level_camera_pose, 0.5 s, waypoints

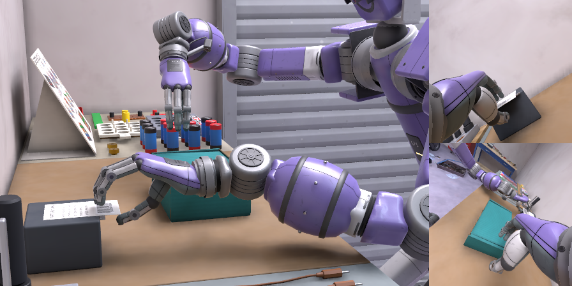R -72 239 1351, 0 100 0, 8 0 -100, 60, tips 15 10 125, 21 85 125, 4 84 125, -13 85 122. L -163 300 942, -75 64 -16, 63 77 14, 35, tips 15 -22 124, 21 -72 125, 4 -72 126, -12 -72 122. Base. Camera 1197, 0 21 98, 100 1 0
R482560588500600500508500400060t500500500i500500500m500500500r500500500 L459575485425564484563577514035t500500500i500500500m500500500r500500500 B500500500

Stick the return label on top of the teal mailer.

Ri500499500 L459575485425564484563577514018t500492500i500509500m500511500r500509500
